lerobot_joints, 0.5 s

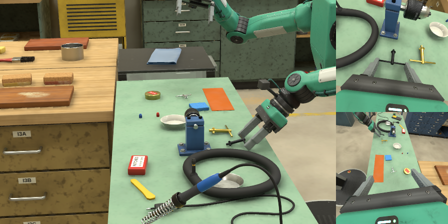R joints 69 32 -35 101 -78 89 -45, 577 -87 1111, 2 78 -63, 94 20 27, 110. L joints 67 110 -90 140 -146 42 67, 415 490 868, 70 11 -70, 16 -99 0, 73. Torso joints 537. Camera 511 1952 1468, 8 -94 -34, -100 -8 -2
{"right_j1.pos": 68.7, "right_j2.pos": 32.5, "right_j3.pos": -35.0, "right_j4.pos": 101.1, "right_j5.pos": -77.9, "right_j6.pos": 88.9, "right_j7.pos": -44.9, "right_grip.pos": 100, "left_j1.pos": 67.0, "left_j2.pos": 109.9, "left_j3.pos": -89.7, "left_j4.pos": 139.9, "left_j5.pos": -146.0, "left_j6.pos": 42.2, "left_j7.pos": 67.4, "left_grip.pos": 66, "t1.pos": 537.3}

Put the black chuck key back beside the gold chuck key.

{"right_j1.pos": 68.7, "right_j2.pos": 32.5, "right_j3.pos": -35.0, "right_j4.pos": 101.1, "right_j5.pos": -77.8, "right_j6.pos": 88.9, "right_j7.pos": -44.8, "right_grip.pos": 100, "left_j1.pos": 67.0, "left_j2.pos": 110.2, "left_j3.pos": -88.6, "left_j4.pos": 140.1, "left_j5.pos": -144.5, "left_j6.pos": 42.5, "left_j7.pos": 66.6, "left_grip.pos": 80, "t1.pos": 537.3}
